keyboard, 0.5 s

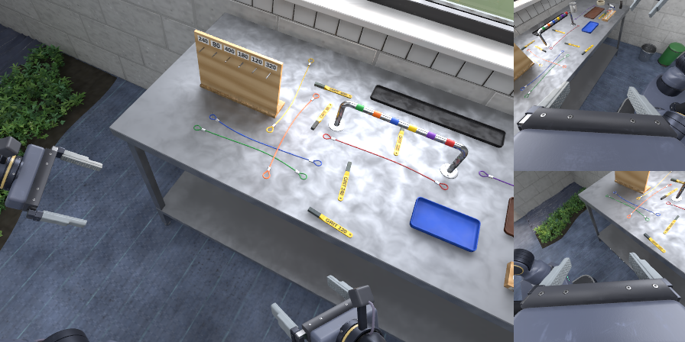R 108 660 163, -43 63 64, 88 13 45, 110. L -312 623 347, 81 58 2, -4 9 -100, 110. Base. Camera 985, 3 84 54, 100 -3 0

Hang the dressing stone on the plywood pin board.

R> d4 f2 w4 L> d4 f1 w4 B 91 -19 -9.4
